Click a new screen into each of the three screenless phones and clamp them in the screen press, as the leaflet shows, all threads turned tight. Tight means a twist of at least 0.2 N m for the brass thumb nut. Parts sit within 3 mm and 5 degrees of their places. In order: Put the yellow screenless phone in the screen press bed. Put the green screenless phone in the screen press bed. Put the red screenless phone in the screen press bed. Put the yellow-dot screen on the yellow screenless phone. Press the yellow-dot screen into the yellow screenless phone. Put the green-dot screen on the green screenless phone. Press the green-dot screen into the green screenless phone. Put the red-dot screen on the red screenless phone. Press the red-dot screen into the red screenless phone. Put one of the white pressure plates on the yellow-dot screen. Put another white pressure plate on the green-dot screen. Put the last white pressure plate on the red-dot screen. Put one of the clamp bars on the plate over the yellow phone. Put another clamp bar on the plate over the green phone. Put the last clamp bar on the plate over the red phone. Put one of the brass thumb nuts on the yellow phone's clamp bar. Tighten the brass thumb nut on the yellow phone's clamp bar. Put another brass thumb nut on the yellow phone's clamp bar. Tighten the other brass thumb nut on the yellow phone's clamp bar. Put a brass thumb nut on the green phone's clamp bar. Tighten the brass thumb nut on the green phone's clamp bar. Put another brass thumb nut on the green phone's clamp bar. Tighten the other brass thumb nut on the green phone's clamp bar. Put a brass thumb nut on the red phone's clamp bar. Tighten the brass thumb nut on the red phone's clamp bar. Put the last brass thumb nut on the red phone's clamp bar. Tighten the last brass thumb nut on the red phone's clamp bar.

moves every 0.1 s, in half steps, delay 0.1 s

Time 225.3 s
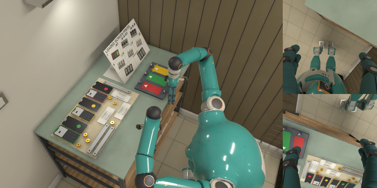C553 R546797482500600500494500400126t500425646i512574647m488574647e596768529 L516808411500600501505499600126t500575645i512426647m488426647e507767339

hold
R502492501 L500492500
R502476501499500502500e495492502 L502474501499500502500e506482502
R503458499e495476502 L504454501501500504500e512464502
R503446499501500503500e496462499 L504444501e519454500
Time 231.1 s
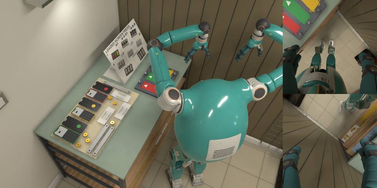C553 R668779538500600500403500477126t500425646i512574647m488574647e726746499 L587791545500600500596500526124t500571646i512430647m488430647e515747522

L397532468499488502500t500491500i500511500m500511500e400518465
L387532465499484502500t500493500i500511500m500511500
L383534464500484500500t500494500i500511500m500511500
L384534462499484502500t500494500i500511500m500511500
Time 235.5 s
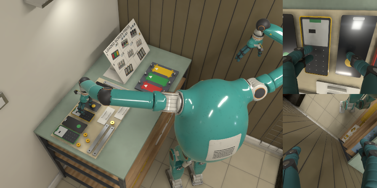C553 R668779538500600500403500477126t500425646i512574647m488574647e726746499 L408858495487599490545515588073t500545645i512455647m488455647e457767450

L500476500t500503500
L489478482508500496500t500501500
L482492462515500493500
L475498451518502489500
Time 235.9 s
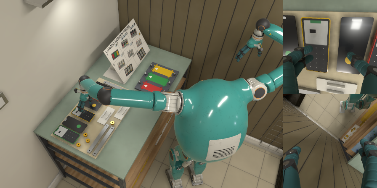C553 R668779538500600500403500477126t500425646i512574647m488574647e726746499 L407855493489599493545511588075t500547645i512455647m488455647e458764445

L475498455517502489500
L483498475511500493500
L494500492
hold
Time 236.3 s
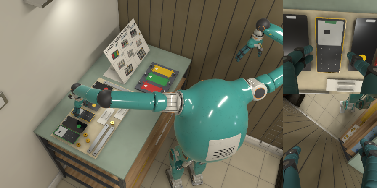C553 R667779538500600500403500477126t500425646i512574647m488574647e726746499 L403855486495600503546500589075t500547645i512455647m488455647e458763442

hold
L498510499
L498518499497500501500
L499518497
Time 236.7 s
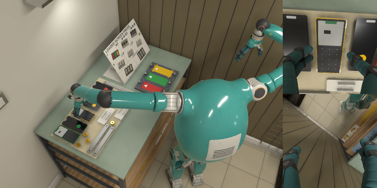C553 R668779538500600500403500477126t500425646i512574647m488574647e726746499 L403856486494600503546500589075t500547645i512455647m488455647e458764443

L500514500
L500516500
L500518500
L500516500
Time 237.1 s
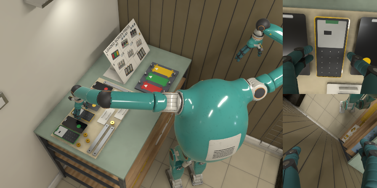C553 R668779538500600500403500477126t500425646i512574647m488574647e726746499 L403860486494600502546501589075t500547645i512455647m488455647e457766444

L500510500
L500506500
hold
hold
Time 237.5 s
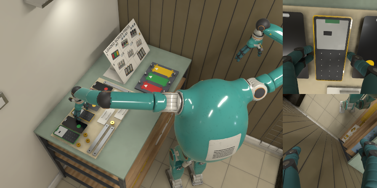C553 R667779538500600500403500477126t500425646i512574647m488574647e726746499 L403862486494600502546501589075t500547645i512455647m488455647e457767444

hold
Lt500495500i500505500m500505500
hold
Lt500495500i500505500m500505500
Lt500499500i500501500m500501500
Lt500493500i500505500m500505500
Lt500486499i500510499m500510499
Lt500482497i500513498m500513498
hold
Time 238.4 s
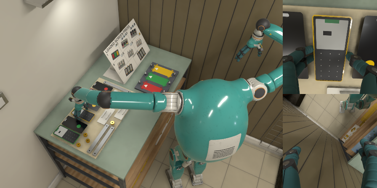C553 R667779538500600500403500477126t500425646i512574647m488574647e726746499 L403862486494600502546501589067t500542645i512459646m488459646e457767444

Lt500482497i500514498m500514498
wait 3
L500472500
L504442501
L516418510
L537414521
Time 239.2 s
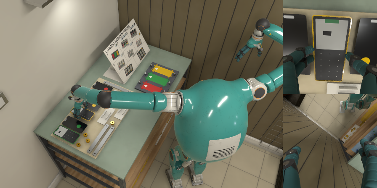C553 R667779538500600500403500477126t500425646i512574647m488574647e726746499 L404854486494600502546501589067t500542645i512459646m488459646e458760441

L569440539
L596474553
L610492562
L610496562
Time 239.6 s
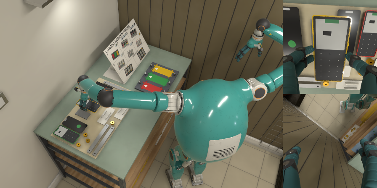C553 R667779538500600500403500477126t500425646i512574647m488574647e726746499 L420843496494600502546501589067t500542645i512459646m488459646e460754437

L608496561
L610494562
L610496562500500500500
L608496561
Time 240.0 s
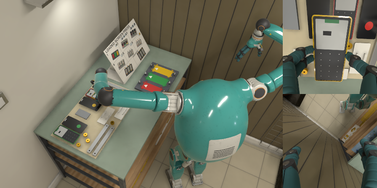C553 R667779538500600500403500477126t500425646i512574647m488574647e726746499 L444843510494600502546501589067t500542645i512459646m488459646e459756441

L610496562e491526550
L608494561e495528562
L609494565e497534569
L606498567e502540579
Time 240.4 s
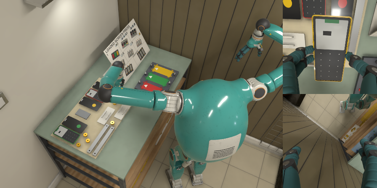C553 R667779538500600500403500477126t500425646i512574647m488574647e726746499 L468842523494600502546501589067t500542645i512459646m488459646e458763454

L600496573e510540592
L596498578e519540602
L594498584
L590496589
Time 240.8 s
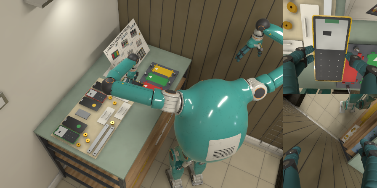C553 R667779538500600500403500477126t500425646i512574647m488574647e726746500 L490842540495600502546501589067t500542645i512459646m488459646e462772476

L587498590
L584500593
L581500596
L582502594
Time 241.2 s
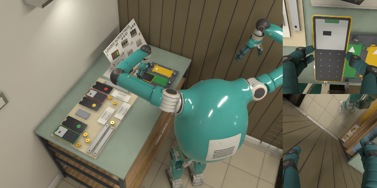C553 R667779538500600500403500477126t500425646i512574647m488574647e726746500 L509841561495600501546501589067t500542645i512459646m488459646e475778499

L578504591
L574510585
L565514574
L555518561
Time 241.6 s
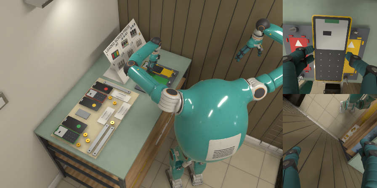C553 R668779538500600500403500477126t500425646i512574647m488574647e726746500 L525843580495600501546501589067t500542645i512459646m488459646e494781516

L540520548
L529518533
L515510518
hold
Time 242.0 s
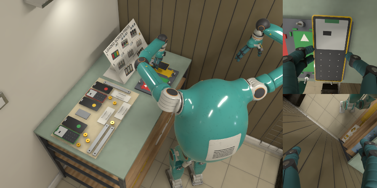C553 R668779538500600500403500477126t500425646i512574647m488574647e726746500 L533847589494600502546501589067t500542645i512459646m488459646e504783522

L500500500
hold
hold
hold
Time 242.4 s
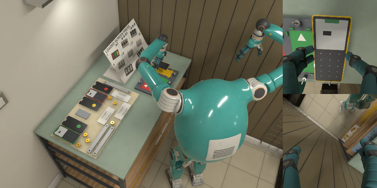C553 R667779538500600500403500477126t500425646i512574647m488574647e726746500 L534847590494600502546501589067t500542645i512459646m488459646e504783521

L515508495
L529516489498498499500
L537522485
L534522487
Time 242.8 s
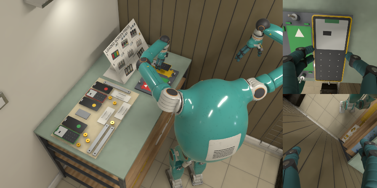C553 R667779538500600500403500477126t500425646i512574647m488574647e726746500 L539850588495600501545501589067t500542645i512459646m488459646e506785522

L522530491
L507536498
L500534500501500498500
L500524500
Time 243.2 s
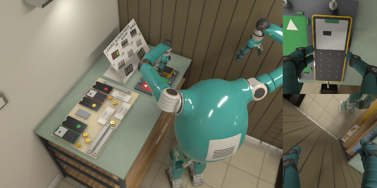C553 R667779538500600500403500477126t500425646i512574647m488574647e726746500 L541858587495600501545501589067t500542645i512459646m488459646e507789522

L500514500
L502508501
L500504500
hold
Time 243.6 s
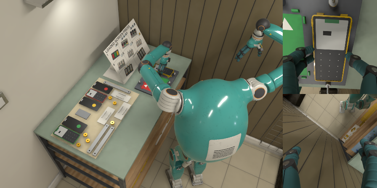C553 R668779538500600500403500477126t500425646i512574647m488574647e726746500 L542860587495600502546501589067t500542645i512459646m488459646e508790522

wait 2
L500500500t500491499i500507499m500507499
Lt500501500i500501500m500501500
Lt500502500i500499500m500499500
Lt500502500i500497500m500497500
Lt500503500i500496500m500496500
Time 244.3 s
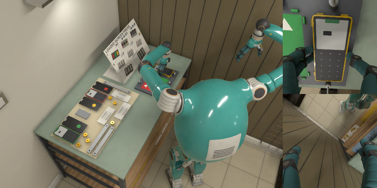C553 R667779538500600500403500477126t500425646i512574647m488574647e726746500 L541860587495600502546501589070t500545645i512458646m488458646e508790522

hold
Lt500502500
hold
L500496500t500502500i500498500m500498500
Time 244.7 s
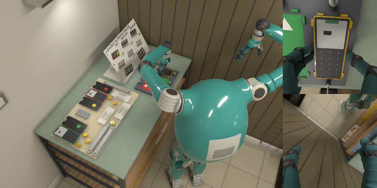C553 R667779538500600500403500477126t500425646i512574647m488574647e726746500 L541860587495600502546501589076t500547645i512454646m488454646e508790522

L500474500
L498446499t500501500
L485422488500502500500
L463418472
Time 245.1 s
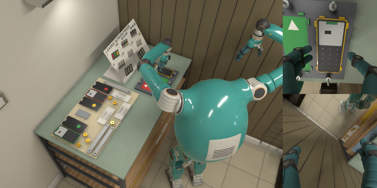C553 R668779538500600500403500477126t500425646i512574647m488574647e726746500 L540850586495600502546501589079t500549645i512453646m488453646e504784521

L432444451
L410482430
L400498423
L400498423
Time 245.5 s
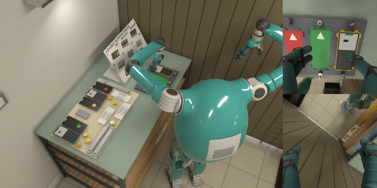C553 R667779538500600500403500477126t500425646i512574647m488574647e726746500 L523842572495600502546500589079t500549645i512453646m488453646e484780509

L400500423
L400500423
L399498425499500502500
L400498423
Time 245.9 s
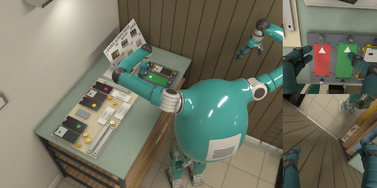C553 R667779538500600500403500477126t500425646i512574647m488574647e726746500 L501842555495600502546500589079t500549645i512453646m488453646e468776489

L401500421
L402500422e463462400
L402500422e472456399
L405500420
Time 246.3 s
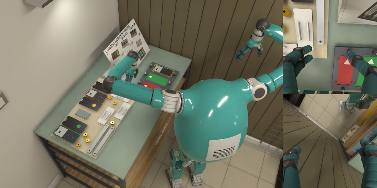C553 R667779538500600500403500477126t500425646i512574647m488574647e726746499 L479842538494600502546500589079t500549645i512453646m488453646e459769467

L406500416
L407500415500500500500
L407500415
L409500415
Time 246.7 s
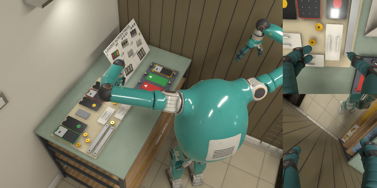C553 R667779538500600500403500477126t500425646i512574647m488574647e726746499 L459842519494600502546500589079t500549645i512453646m488453646e458759447

L407498415
L407500415501500498500
L408500413
L409500413
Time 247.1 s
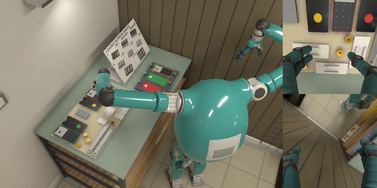C553 R667779538500600500403500477126t500425646i512574647m488574647e726746499 L438841499495600503546500589079t500549645i512453646m488453646e462750434

L407500415
L407502415
L407502415
L407500415502500501500
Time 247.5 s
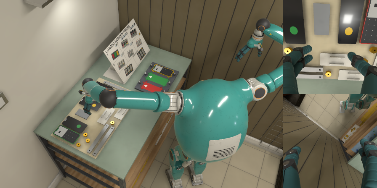C553 R668779538500600500403500477126t500425646i512574647m488574647e726746499 L418841480495600503546500589079t500549645i512453646m488453646e464746430

L409502415
L407504415
L412512418
L417520422
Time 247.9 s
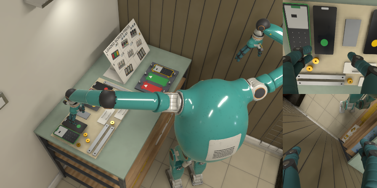C553 R668779538500600500403500477126t500425646i512574647m488574647e726746499 L398842461495600504546499589079t500549645i512453646m488453646e462751432

L430526433
L441530445
L455532459501500503500
Re500502500 L469528472e490554524
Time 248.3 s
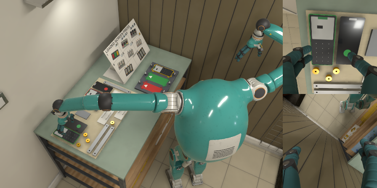C553 R667779538500600500403500477126t500425646i512574647m488574647e726746499 L385848449495600504547499588079t500549645i512453646m488453646e458765437

L484516486
L494504498
hold
hold
